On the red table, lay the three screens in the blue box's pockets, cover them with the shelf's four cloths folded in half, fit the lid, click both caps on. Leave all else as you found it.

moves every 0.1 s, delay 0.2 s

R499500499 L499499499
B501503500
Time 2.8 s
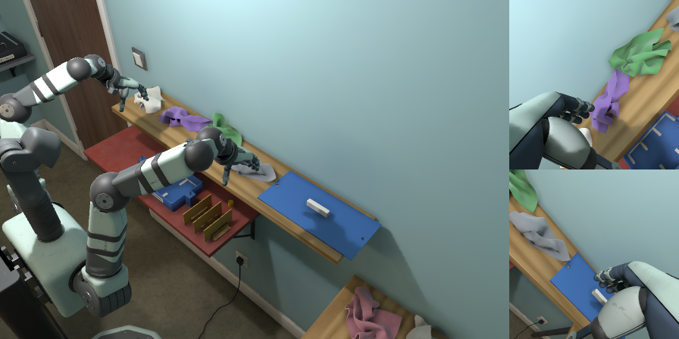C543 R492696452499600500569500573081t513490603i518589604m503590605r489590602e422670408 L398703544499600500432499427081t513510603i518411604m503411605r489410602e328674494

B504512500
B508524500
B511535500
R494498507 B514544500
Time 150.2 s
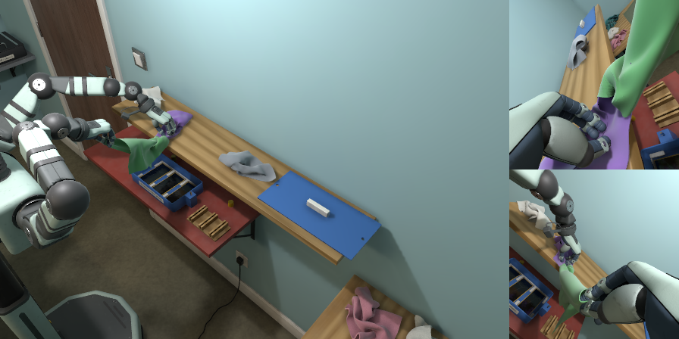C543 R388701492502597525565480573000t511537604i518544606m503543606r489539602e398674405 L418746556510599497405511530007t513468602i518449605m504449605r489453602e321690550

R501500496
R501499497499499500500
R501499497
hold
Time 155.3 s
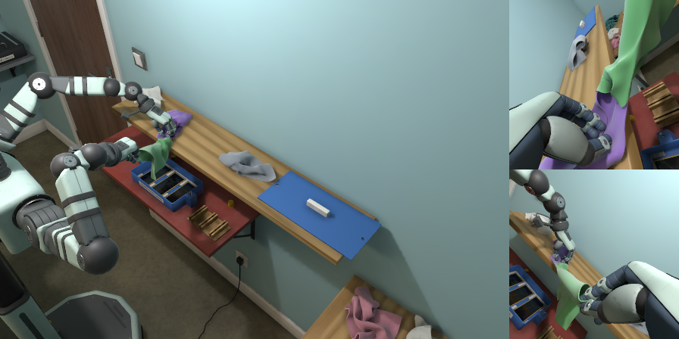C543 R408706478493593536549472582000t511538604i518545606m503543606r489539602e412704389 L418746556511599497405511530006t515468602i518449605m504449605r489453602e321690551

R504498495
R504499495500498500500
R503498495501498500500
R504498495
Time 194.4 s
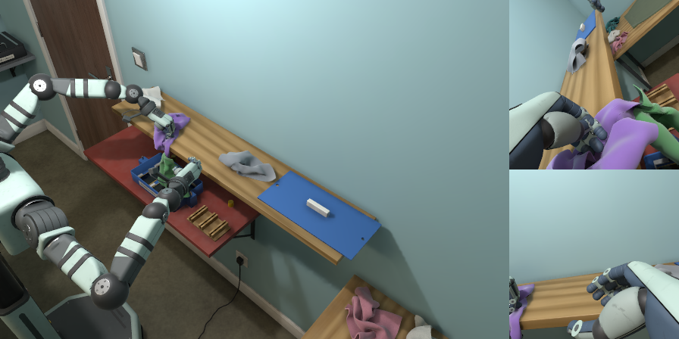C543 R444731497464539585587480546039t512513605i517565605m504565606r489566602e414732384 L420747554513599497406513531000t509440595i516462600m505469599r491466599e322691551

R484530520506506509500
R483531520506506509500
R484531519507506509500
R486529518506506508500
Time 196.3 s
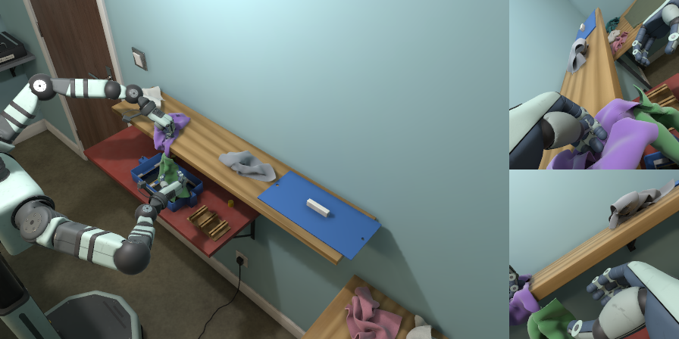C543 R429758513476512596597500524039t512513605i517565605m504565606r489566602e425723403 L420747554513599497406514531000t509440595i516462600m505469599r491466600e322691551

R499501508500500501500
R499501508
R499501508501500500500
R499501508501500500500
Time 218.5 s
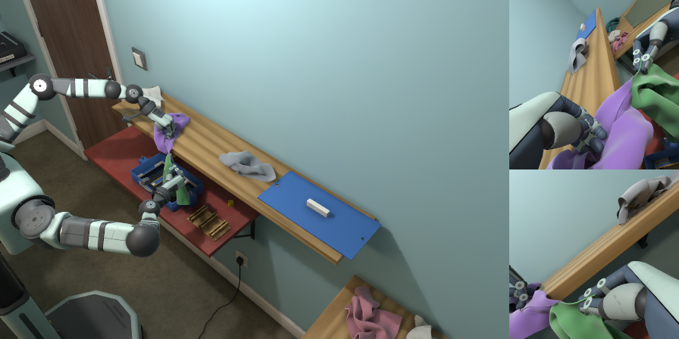C543 R429756522475500597597500525000t513538605i519543606m502540606r490538603e429724416 L420747554514599497406514531000t509440595i516462600m505470599r491466599e322691550

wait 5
R502503499
hold
R503502497500501500500
R503502496
R503503495
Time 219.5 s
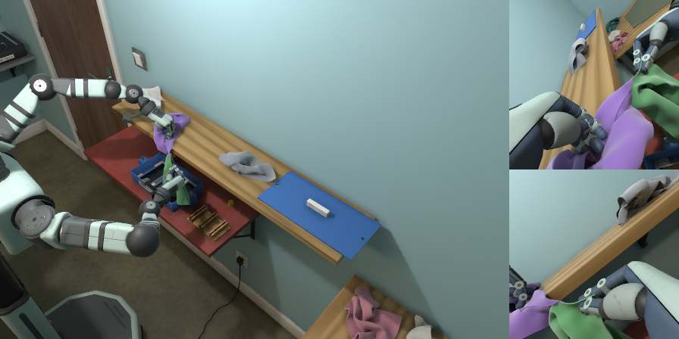C543 R429757522475500597597500525000t513538605i519543606m502540606r490538603e429724416 L420747554514599497406514531000t509439595i516462600m505470599r491466599e322691550

R504503494
R504503493
R504503492
R505503491
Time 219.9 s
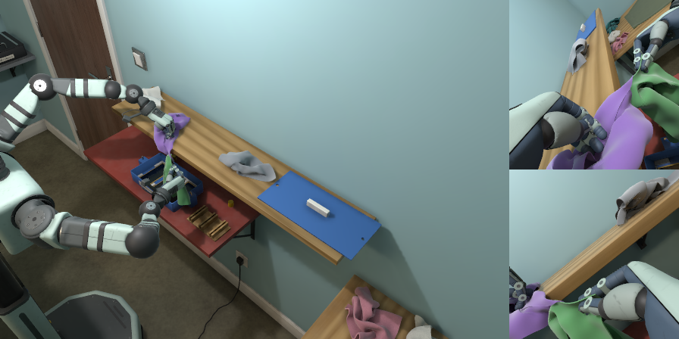C543 R430756521475500597597500525000t513538605i519544606m502540606r490538603e429724415 L420747554514599497406514531000t509439595i516461600m505470599r491466599e322691550

R506504491
R506505491 L496522506
R501500501500500500500
hold
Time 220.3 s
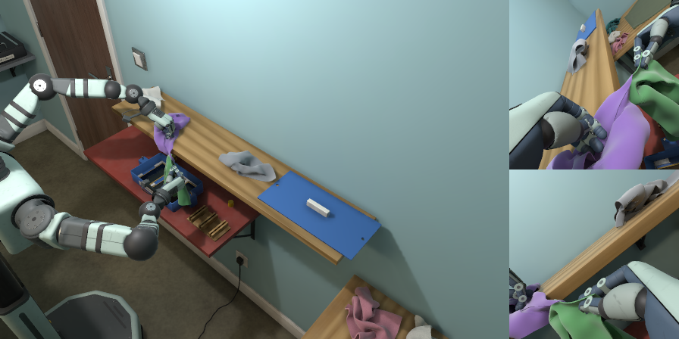C543 R430756519475500597597500525000t514539605i519545606m502540606r490538603e429725413 L420747554514599497406514531000t509439595i516461600m505469599r491466599e322691550

hold
hold
R501502500
hold
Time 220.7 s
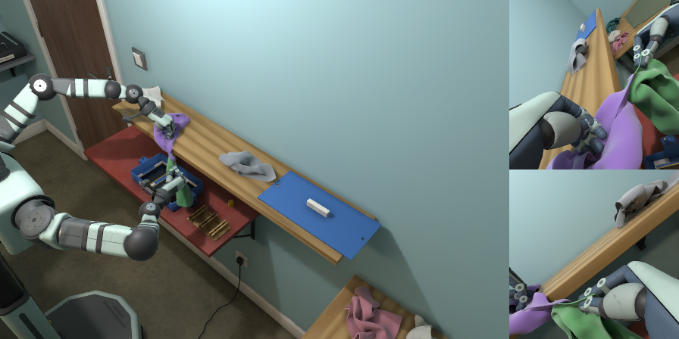C543 R430756519475499597597500525000t514539605i519545606m502540606r490538603e429724413 L420747554514599497406514531000t509439595i516461600m505470599r491467599e322691551

hold
hold
hold
hold
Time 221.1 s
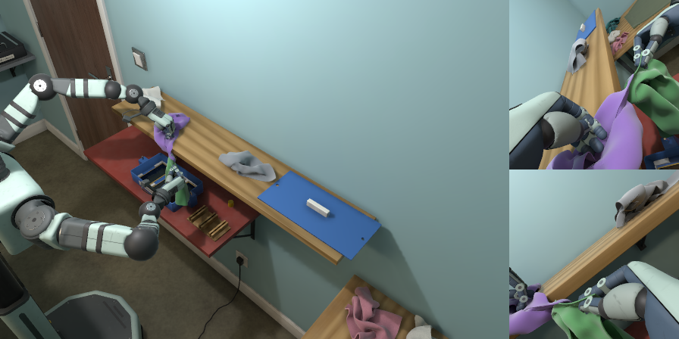C543 R430756519475499597597500525000t514539605i519545606m502540606r490538603e429724414 L420747554514599497406514531000t509439595i516461600m505470599r491467599e322691551

hold
hold
hold
hold
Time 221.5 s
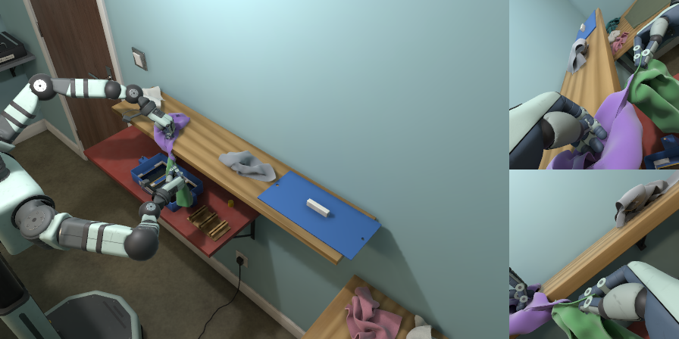C543 R430756519475499597597500525000t514539605i519545606m502540606r490538603e429724414 L420747554514599497406514531000t509439595i516461600m505470599r491467599e322691551

hold
hold
hold
hold
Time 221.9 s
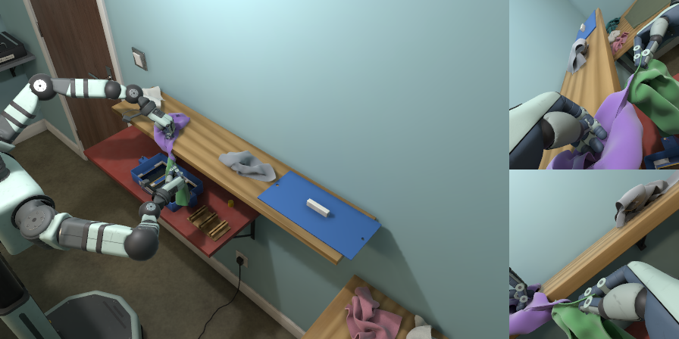C543 R430756519475499597597500525000t514539605i519545606m502540606r490538603e429724414 L420747554514599497406514531000t509439595i516461600m505470599r491467599e322691551

hold
hold
hold
hold
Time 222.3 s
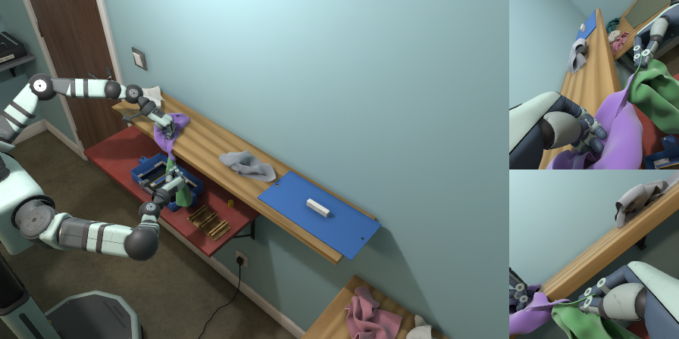C543 R430756519475499597597500525000t514539605i519545606m502540606r490538603e429724414 L420747554514599497406514531000t509439595i516461600m505470599r491467599e322691551

hold
hold
hold
hold
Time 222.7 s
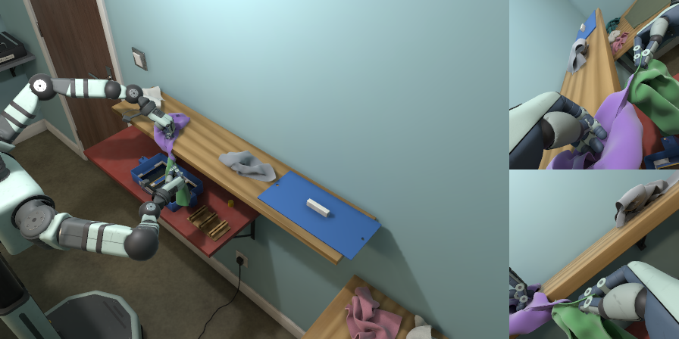C543 R430756519475499597597500525000t514539605i519545606m502540606r490538603e429724414 L420747554514599497406514531000t509439595i516461600m505470599r491467599e322691551

hold
hold
hold
hold
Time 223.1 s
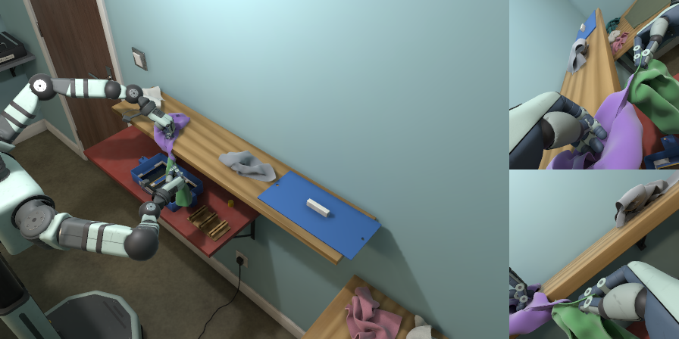C543 R430756519475499597597500525000t514539605i519545606m502540606r490538603e429724414 L420747554514599497406514531000t509439595i516461600m505470599r491467599e322691551

hold
R502502499
R502502498
R502502497
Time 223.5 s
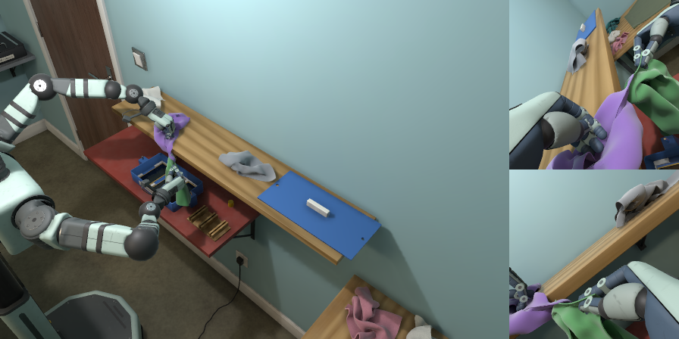C543 R430756519475499597597500525000t514539605i519545606m502540606r490538603e429724414 L420747554514599497406514531000t509439595i516461600m505470599r491467599e322691551

R503502495
R504502494
R504502494
R504503493
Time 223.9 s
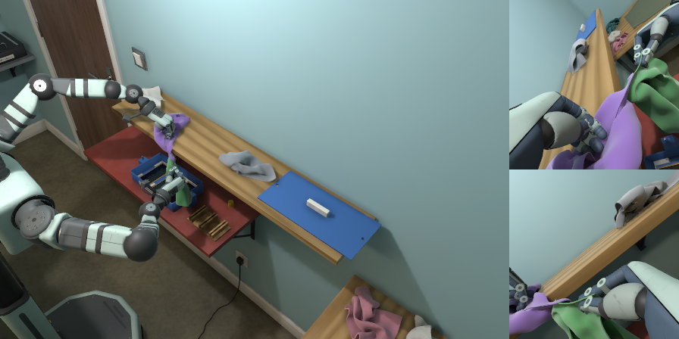C543 R430756519474499597597500526000t514539605i519545606m502540606r490538603e429724412 L420747554514599497406514531000t509439595i516461600m505470599r491467599e322691551

R505503492
R505503491
R506504491
R501501501500500500500
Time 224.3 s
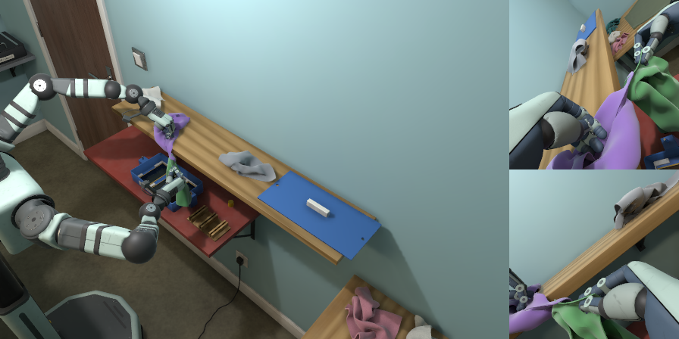C543 R430755518474500597597500526000t514540605i519545606m502540606r490538603e428724411 L420747554514599497406514531000t509439595i516461600m505469599r491466599e322691551

Rt503532481 Li501508498
hold
hold
Li498504499
